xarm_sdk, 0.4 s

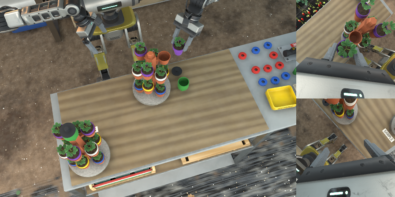R 298 -87 322, 17 30 -94, 86 -51 0, 109. L 437 240 342, 27 -41 -87, -84 -55 0, 53. Base. Camera 1114 -66 1325, -43 10 -90, 27 96 -3
right.set_servo_cartesian([298.0, -86.8, 322.5, -179.8, -20.2, 59.5])
right.set_gripper_position(845)
left.set_servo_cartesian([437.0, 239.5, 341.7, -179.8, -29.5, -57.0])
left.set_gripper_position(406)
base.move(0.0, 0.0, 0.0)

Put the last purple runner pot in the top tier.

right.set_servo_cartesian([296.2, -90.4, 321.5, -179.8, -19.9, 59.5])
left.set_servo_cartesian([435.3, 178.3, 347.4, -180.0, -30.0, -59.9])
left.set_gripper_position(369)
